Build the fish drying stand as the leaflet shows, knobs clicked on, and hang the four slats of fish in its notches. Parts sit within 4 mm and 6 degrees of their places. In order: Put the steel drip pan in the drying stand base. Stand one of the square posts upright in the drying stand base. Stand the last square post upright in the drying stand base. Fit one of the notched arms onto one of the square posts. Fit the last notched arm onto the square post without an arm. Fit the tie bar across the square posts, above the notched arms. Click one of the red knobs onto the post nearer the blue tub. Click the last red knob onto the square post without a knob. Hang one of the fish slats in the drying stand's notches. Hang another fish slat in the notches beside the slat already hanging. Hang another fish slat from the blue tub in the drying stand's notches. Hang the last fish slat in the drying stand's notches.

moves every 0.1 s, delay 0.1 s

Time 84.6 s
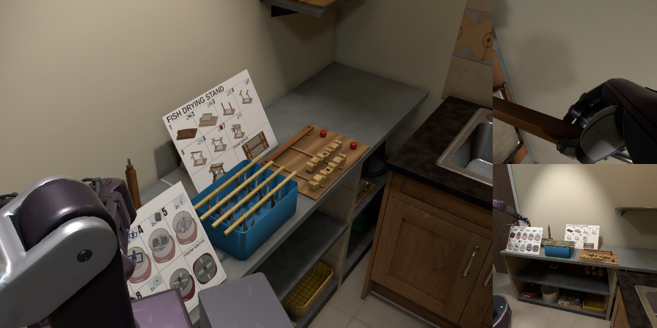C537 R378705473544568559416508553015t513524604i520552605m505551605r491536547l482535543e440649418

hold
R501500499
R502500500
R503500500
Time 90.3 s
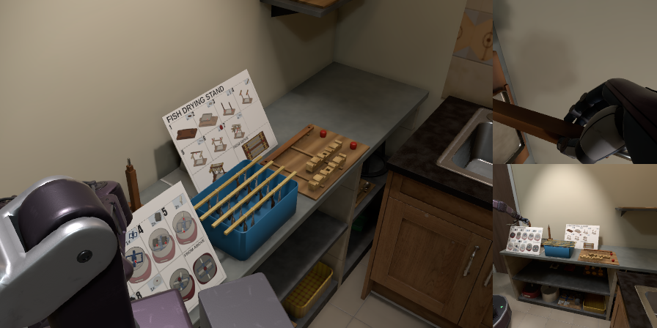C537 R377708473544568559416509553015t513524604i519552605m505551605r491536547l482535543e438650417

R504509495
R502514496
R501518497
R500518498t501517494i499491497
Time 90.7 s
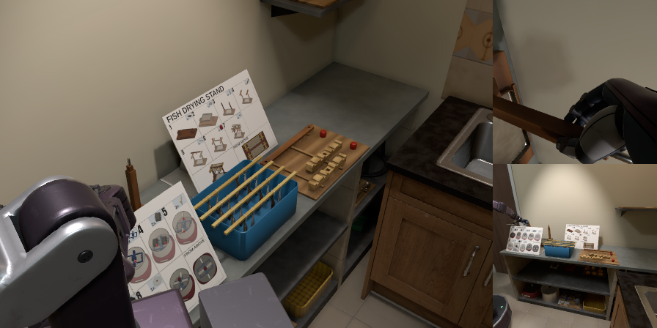C537 R379713471544568559416508553015t514524604i519553605m505551605r491536547l482535543e439653416

R500515499t500513496i500493498m500494498
R500508499t500505499i500498499m500498499
R501503499t500499500i500501500m500501500
Rt500497500i499503500m500503500
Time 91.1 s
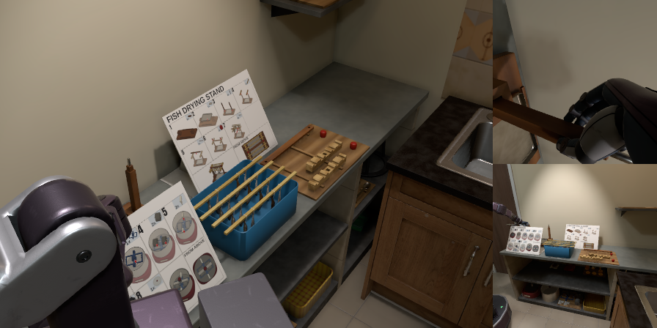C537 R379718472544568559416508553016t514523604i520553605m505551605r491536547l482535543e437656415

Rt500495500i499505500m500505500
Rt500494500i500506500m500508500r500500501l500500501
Rt499497500r500498505l500498505
Ri501502500r500499504l500499503
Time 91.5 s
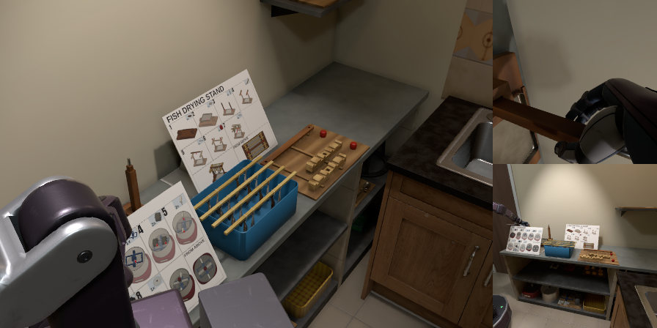C537 R379718471544568559416508553028t514518604i519559605m505558605r491535548l482535544e437656415

R499498497
R495492492r500500502l501499502
R491483486t500499500i500502500m500502500l501499503
R490470483498499500500
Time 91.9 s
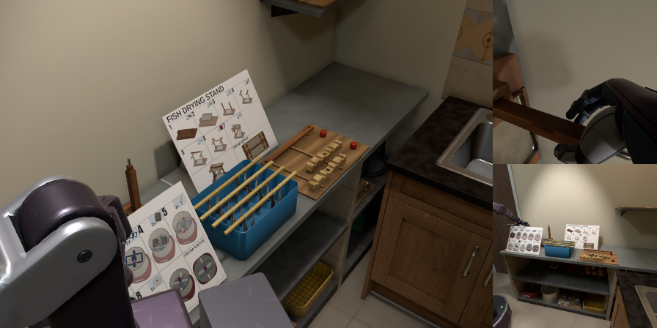C537 R378717470544568559416508553030t513517604i520560605m505561605r491534552l482533547e437655415

R493460484494499500500r500500502
R501453489490498501500l500500501
R510452497488496502500r500500502
R523460507487494505500
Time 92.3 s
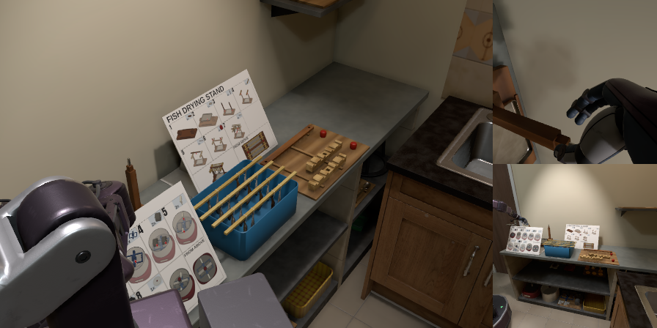C537 R376701465541574553414512550033t513517604i520562605m505562605r491534554l482532550e444648419

R535472514487493507500e544513496
R544488518489492509500e545528487
R545502518491491509500e539534481
R537512513494491508500e530526483
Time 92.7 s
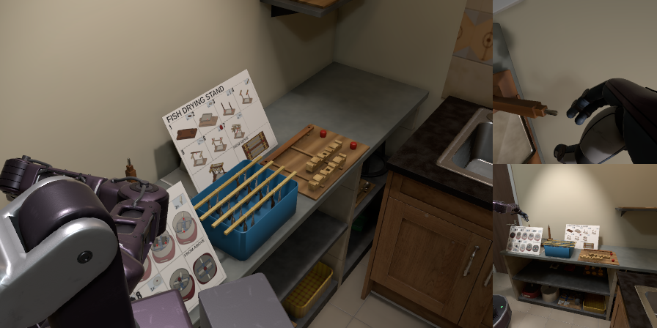C537 R389692470528586543408511538033t513517604i520562605m505562605r491534555l482533550e461656415

R525514507497493505500
R512509502499496503500
R504504500
hold
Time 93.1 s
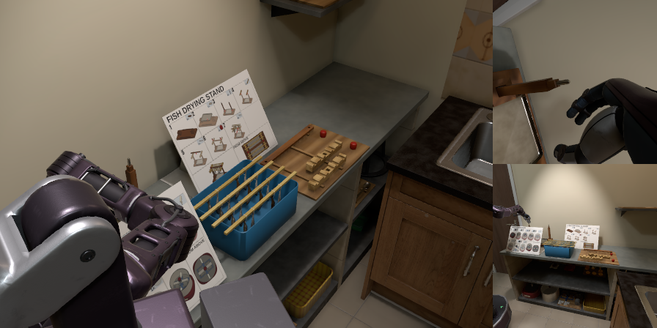C537 R398696473518589541405506530033t513517604i520562605m505562605r491534555l482533550e467659412

hold
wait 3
R498500498
hold
hold
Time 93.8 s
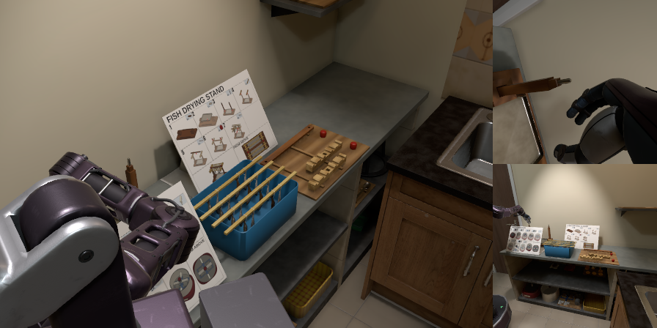C537 R398696473518589541405506530033t513517604i520562605m505562605r491534555l482533550e467660412

hold
hold
B498497498
B494491495
B489485491
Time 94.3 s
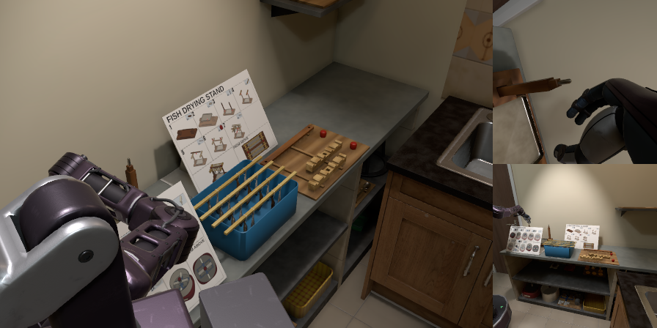C537 R399696474518589541405506530033t513517604i520562605m505562605r491534555l482533550e468660414

B484479487
B480473483
B476468480
B472463476
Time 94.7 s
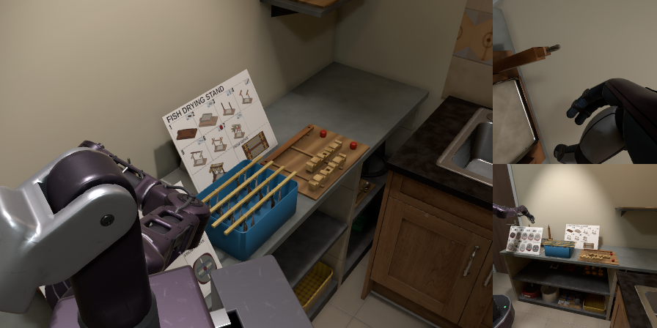C537 R408696490520589540406506534033t513517604i520562605m505562605r491534555l482533550e476660428

B468458473
B466455471
B463451470
B460448468
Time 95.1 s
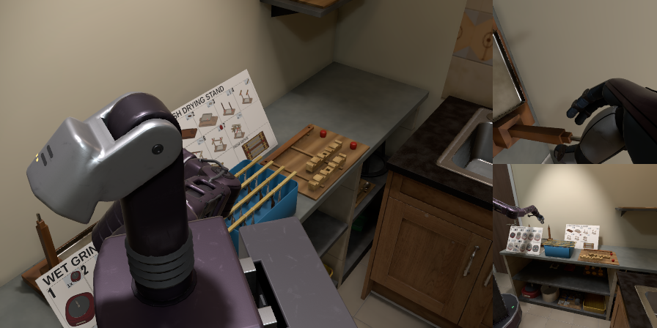C537 R429697517523589538409506542033t513517604i520562605m505562605r491534555l482533550e493660451

B458446465
B457445464
B456444464
B456443464
